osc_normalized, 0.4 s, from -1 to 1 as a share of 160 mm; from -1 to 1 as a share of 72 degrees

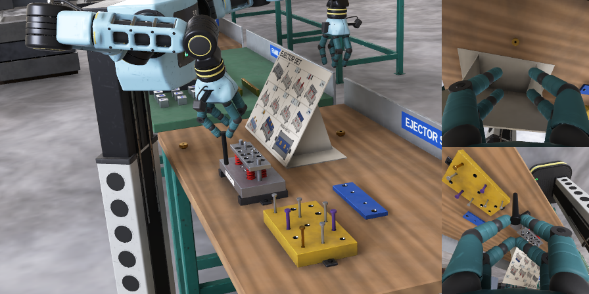R 316 -373 1099, 6 33 -94, -99 14 -1, 10, tips 18 -13 131, 19 14 130, -19 6 128, -19 -6 128. L 459 357 1071, -7 -5 -100, 65 -76 0, 36, tips 19 26 131, 19 -26 131, -19 -26 131, -19 26 131. Base. Camera 702 -1615 1521, -29 90 -34, 96 28 -8

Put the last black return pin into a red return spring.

[-0.114, 0.592, -0.108, -0.003, 0.000, 0.279, 1.00, 0.000, 0.000, 0.000, 0.000, 0.000, 0.000, 0.000, 0.000, 0.000, 0.000, 0.000, 0.000, 0.000, 0.002, -0.001, 0.000, 0.000, 0.000, 0.36, 0.000, 0.000, 0.000, 0.000, 0.000, 0.000, 0.000, 0.000, 0.000, 0.000, 0.000, 0.000, 0.000, 0.000, 0.000]
